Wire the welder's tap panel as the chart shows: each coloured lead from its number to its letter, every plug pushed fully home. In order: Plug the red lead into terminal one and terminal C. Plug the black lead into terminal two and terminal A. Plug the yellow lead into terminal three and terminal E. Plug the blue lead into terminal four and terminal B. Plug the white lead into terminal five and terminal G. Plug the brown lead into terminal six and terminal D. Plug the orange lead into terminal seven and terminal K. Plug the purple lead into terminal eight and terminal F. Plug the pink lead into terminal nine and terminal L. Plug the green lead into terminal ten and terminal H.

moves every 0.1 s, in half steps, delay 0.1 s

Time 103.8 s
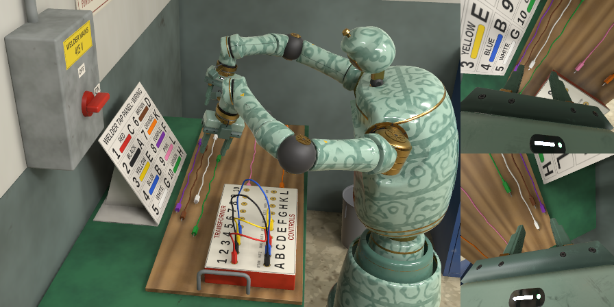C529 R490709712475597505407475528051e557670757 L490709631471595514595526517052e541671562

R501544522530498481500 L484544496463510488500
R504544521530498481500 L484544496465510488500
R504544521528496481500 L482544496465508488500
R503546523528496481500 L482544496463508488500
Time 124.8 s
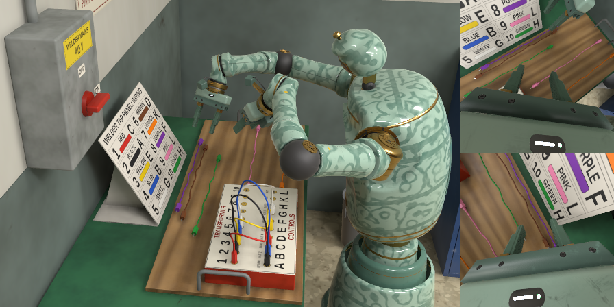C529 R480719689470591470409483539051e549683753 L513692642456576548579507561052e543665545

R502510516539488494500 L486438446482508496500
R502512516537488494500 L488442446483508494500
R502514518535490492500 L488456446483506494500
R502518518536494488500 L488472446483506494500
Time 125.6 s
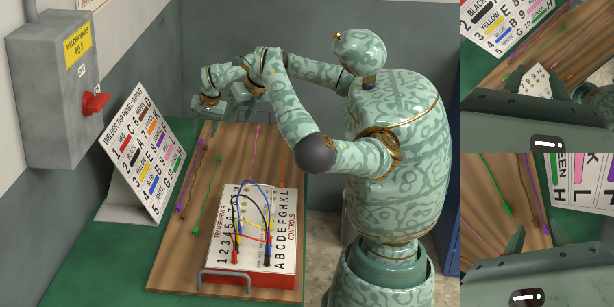C529 R480726697486597518403483516051e542676735 L508676619468589533587514548052e550659540

R504526515534500482500 L488512448483508494500
R502526516534500482500 L488512448482506496500
R502526516534500482500 L490510449484506496500
R503524512532500484500 L491510453484508496500
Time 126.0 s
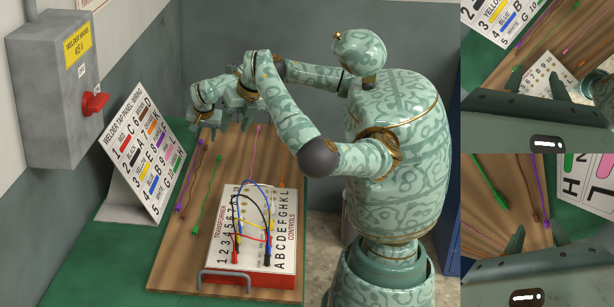C529 R481732701499590543401493514051e538678721 L505679608473593524590516541052e551661538

R503518510525500489500 L492506465488506497500
R503510508517500494500 L496504479492504499500
R502504504 L499500490
L500500496498500500500
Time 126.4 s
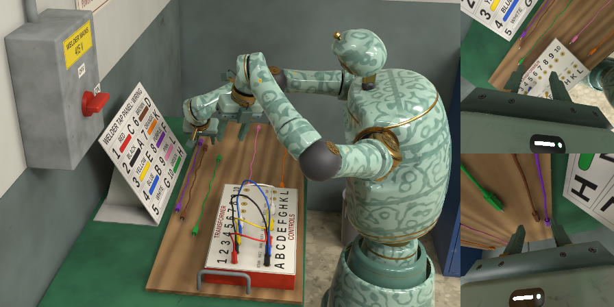C529 R481736703508581559401500513051e537683710 L503680600476595517592517535052e552661537

R502500500502500500500
hold
L502498500
hold
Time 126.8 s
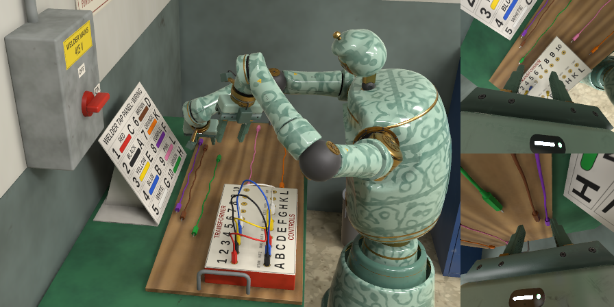C529 R481736703508580560401500513051e538684709 L502681600476596516592517535052e552661537

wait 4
L502500500
hold
hold
hold
R503506508508500499469
R506514517516500498500
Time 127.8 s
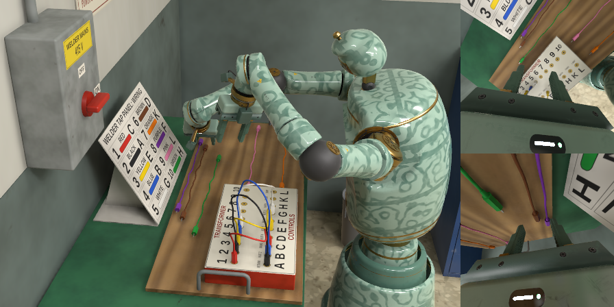C529 R481736703508580560401500513051e537684709 L503681600476596516592517535052e552661537

R506524519518500498500
R506526519516500498500
R505520513
R503514506
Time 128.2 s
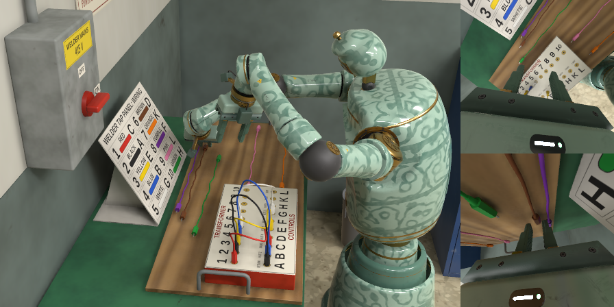C529 R482741707509572569401500513020e537688706 L503681600476596516592517535052e552661537

R502506502502500500500
hold
hold
hold
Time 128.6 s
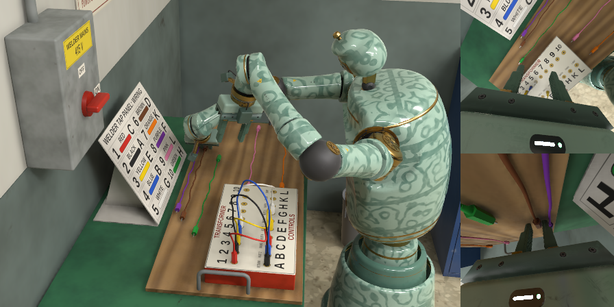C529 R482743708509570570401500513020e537689706 L503681600476596516592517535052e552661537

R500500500500500500479
hold
hold
hold
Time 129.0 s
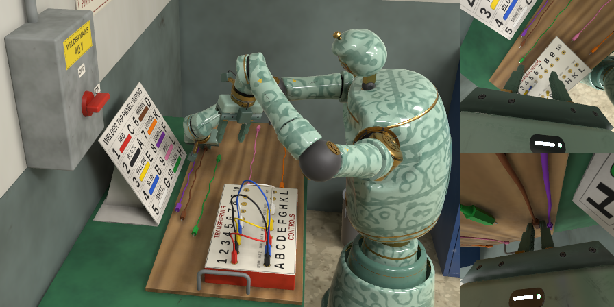C529 R482743708509570571401500513014e537690706 L503681600476596516592517535052e552661537

R502496500
R502482500
R500468500
R500474500
hold
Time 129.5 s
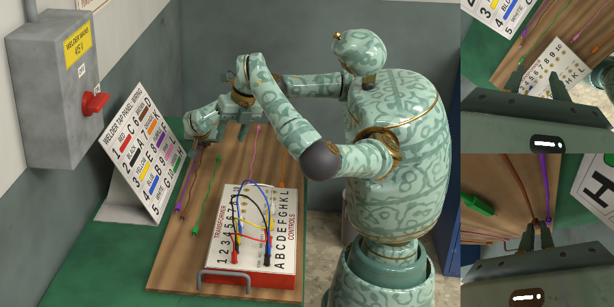C529 R482739708509570570401500513014e537687706 L503681600476596516592517535052e552661537

R502498500
hold
hold
B500499500
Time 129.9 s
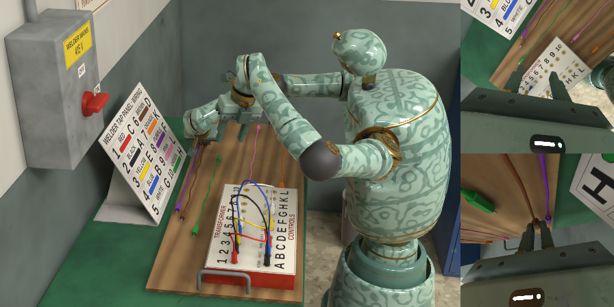C529 R482739708509570570401500513014e537687706 L503681600476596516592517535052e552661537

B500491500
B500476500
B500462500
B499453500
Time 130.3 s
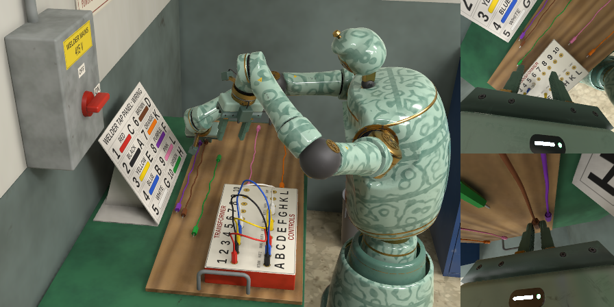C529 R483738714509570571401500513014e538687711 L503681606476596517592517535052e553662542

B499449500
B499453500
B500463500
B500479500
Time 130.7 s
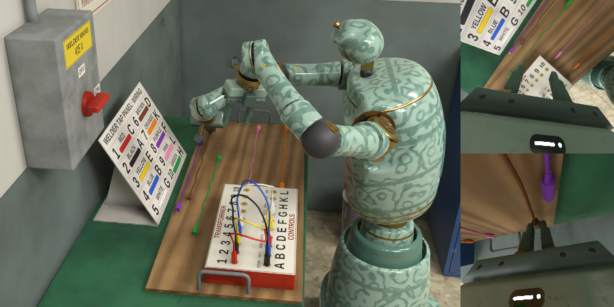C529 R486739735509571570401500513014e541687731 L507681627476596516592517535052e556661562

hold
hold
hold
hold
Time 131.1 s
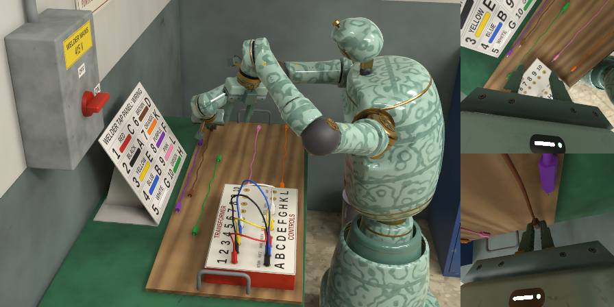C529 R486739737509570571401500513014e542687736 L507681629476596517592517535052e556661567

hold
hold
hold
hold
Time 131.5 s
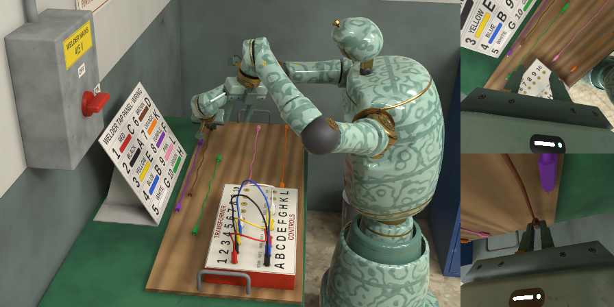C529 R487739738509570570401500513014e542687737 L507681630476596516592517535052e556661567

hold
R502488504 L496510504498502500500
R503474512 L487524511494506499500
R503456525 L475546521488512499500
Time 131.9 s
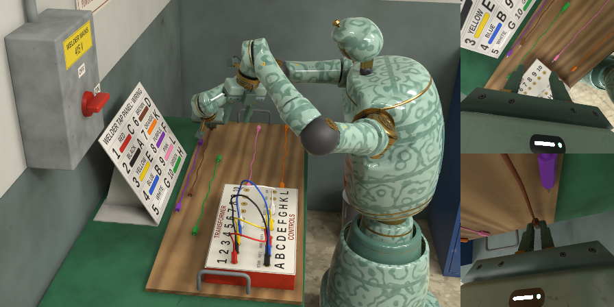C529 R487737738509570570401500513014e542686737 L506682630476596516592517534052e556662567

R506446535 L466566530482516498500
R509450547 L458578533480518500500
R510460555 L456582535478520499500
R507474547 L456582535478520499500
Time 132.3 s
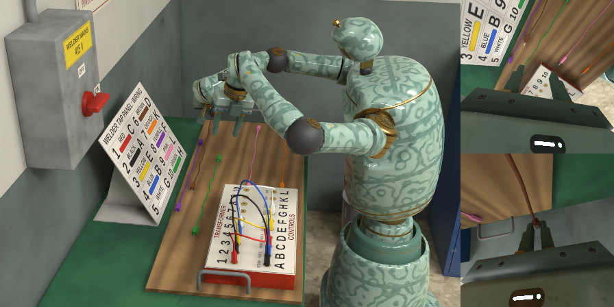C529 R488727747509570570401500513014e542678745 L498697636479598506596519520052e548665574

R505486531 L456580533478520497500
R502494514 L460574530474518495500
R501498506 L465568528471514493500
L467562526467510492500
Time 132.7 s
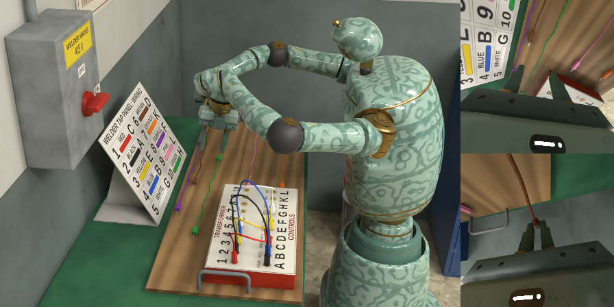C529 R488725752509570570401500513014e543675752 L489714643483598490598517503052e537671586

L467556524465510492500
R502498500 L469554525465510490500
L471554525465508490500
L471552523465508490500
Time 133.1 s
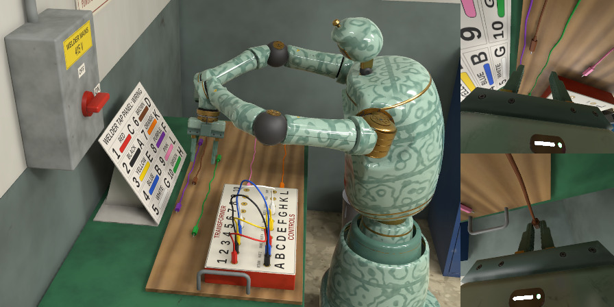C529 R488724753509570570401500513014e544675752 L481726649490594467599509493052e529675604

L471548521467508492500
L480534516476506495500
L491518509486504498500
L496506502494502499500
